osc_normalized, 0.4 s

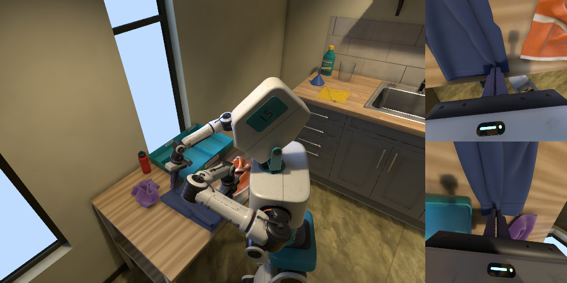R 598 -179 34, 19 26 -95, 45 83 32, 5. L 263 -103 40, 0 0 -100, -49 -87 0, 3. Base. Camera 97 738 1132, 20 -76 -62, -98 -20 -7

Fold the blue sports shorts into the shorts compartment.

[-0.009, -0.027, -0.032, 0.000, 0.000, 0.000, 1.00, -0.030, -0.047, -0.055, 0.000, 0.000, 0.000, 0.92, 0.000, 0.000, 0.000]
